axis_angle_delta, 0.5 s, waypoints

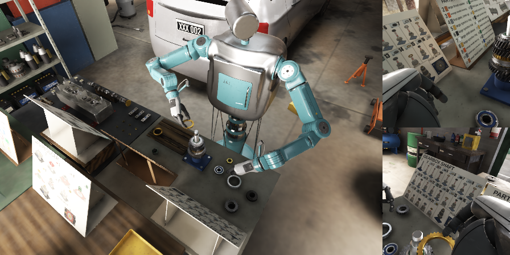R 450 -95 283, -17 47 -87, 94 33 0, 28, tips 15 17 125, 15 75 126, 7 45 64. L 473 202 131, -26 -43 -86, -86 52 0, 45, tips 15 -6 125, 15 -88 126, 6 -43 74. Base. Camera 1075 396 1105, -54 -40 -74, -56 83 -4

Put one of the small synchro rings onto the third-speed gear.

right position: 0.5 5.5 -0.2; rotation: 0.71 -0.34 -0.61 0.6; gripper: 1.3; thumb: 0.2 2.6 -0.6; index: 0.3 -2.4 -0.6; middle: 0.0 0.0 0.1
left position: 0.0 0.0 0.0; gripper: 4.6; thumb: 0.0 0.0 0.0; index: 0.0 0.0 0.0; middle: 0.0 0.0 0.0
base: 0.0 0.0 0.0
